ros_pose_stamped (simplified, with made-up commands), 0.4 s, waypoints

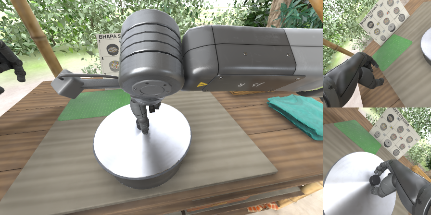R 428 75 139, 0 0 -100, 95 31 0, 45, tips 15 17 125, 24 77 126, 7 77 126, -10 40 66, -21 39 60. L 438 387 244, 0 0 -100, -100 0 0, 23, tips 15 -21 125, 15 -74 125, 6 -43 74, -10 -40 66, -21 -39 59. Base. Camera 191 8 382, 77 6 -63, 6 -100 -1
right_pose: {position: {x: 0.4281, y: 0.0754, z: 0.1390}, orientation: {x: -0.589, y: -0.808, z: 0.000, w: 0.001}}
right_gripper: {position: 0.0447}
right_thumb: {thumb_x: 0.0154, thumb_y: 0.0171, thumb_z: 0.1245}
right_index: {index_x: 0.0236, index_y: 0.0769, index_z: 0.1260}
right_middle: {middle_x: 0.0066, middle_y: 0.0767, middle_z: 0.1255}
right_ring: {ring_x: -0.0098, ring_y: 0.0404, ring_z: 0.0657}
right_little: {little_x: -0.0213, little_y: 0.0386, little_z: 0.0595}
left_pose: {position: {x: 0.4383, y: 0.3874, z: 0.2441}, orientation: {x: 0.707, y: -0.707, z: 0.000, w: 0.000}}
left_gripper: {position: 0.0228}
left_thumb: {thumb_x: 0.0151, thumb_y: -0.0206, thumb_z: 0.1246}
left_index: {index_x: 0.0155, index_y: -0.0735, index_z: 0.1254}
left_middle: {middle_x: 0.0060, middle_y: -0.0432, middle_z: 0.0736}
left_ring: {ring_x: -0.0097, ring_y: -0.0398, ring_z: 0.0657}
left_little: {little_x: -0.0214, little_y: -0.0391, little_z: 0.0593}
base: {forward: 0.0000, left: 0.0000, turn_left: 0.000}

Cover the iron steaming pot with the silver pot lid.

right_pose: {position: {x: 0.4296, y: 0.0579, z: 0.1894}, orientation: {x: -0.589, y: -0.808, z: 0.000, w: 0.001}}
right_gripper: {position: 0.0779}
right_thumb: {thumb_x: 0.0154, thumb_y: -0.0008, thumb_z: 0.1246}
right_index: {index_x: 0.0236, index_y: 0.0946, index_z: 0.1260}
right_middle: {middle_x: 0.0066, middle_y: 0.0949, middle_z: 0.1256}
right_ring: {ring_x: -0.0098, ring_y: 0.0404, ring_z: 0.0655}
right_little: {little_x: -0.0211, little_y: 0.0387, little_z: 0.0598}
left_pose: {position: {x: 0.4382, y: 0.3874, z: 0.2441}, orientation: {x: 0.707, y: -0.707, z: 0.000, w: 0.000}}
left_gripper: {position: 0.0496}
left_thumb: {thumb_x: 0.0150, thumb_y: -0.0008, thumb_z: 0.1246}
left_index: {index_x: 0.0154, index_y: -0.0928, index_z: 0.1254}
left_middle: {middle_x: 0.0060, middle_y: -0.0432, middle_z: 0.0742}
left_ring: {ring_x: -0.0098, ring_y: -0.0398, ring_z: 0.0655}
left_little: {little_x: -0.0207, little_y: -0.0393, little_z: 0.0587}
